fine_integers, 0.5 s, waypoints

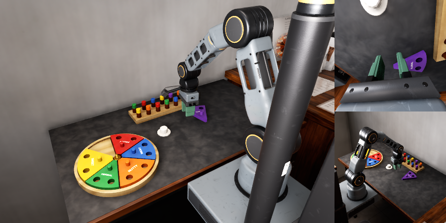R 471 -3 79, 0 1 -100, 98 -21 -1, 33. Base. Camera -251 493 621, 74 -41 -53, -50 -87 -3
47054,-349,7884,-24350,-19683,-36,3275,0,0,0

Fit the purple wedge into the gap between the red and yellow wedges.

49286,-9375,6719,-24579,-19455,-34,3275,22,0,-1
